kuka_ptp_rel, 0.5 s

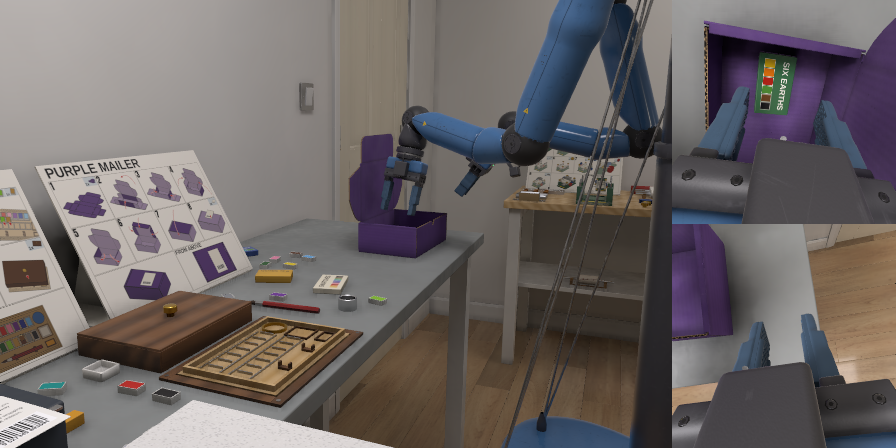R joints -3 -25 127 -2 -67 3, 409 -206 129, 58 -1 -82, 0 -100 1, 33. L joints -26 15 89 -14 -102 110, 510 62 110, 13 21 -97, 99 -8 12, 63. Torso joints 762. Base. Camera 20 1516 361, 41 -89 -19, -91 -41 0

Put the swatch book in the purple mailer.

R: PTP_REL {A1 0.15, A2 -0.08, A3 0.04, A4 0.12, A5 0.06, A6 -0.15}
L: PTP_REL {A1 13.14, A2 -3.04, A3 5.21, A4 -0.31, A5 -0.08, A6 -7.41}
L: GRIP(70.2)
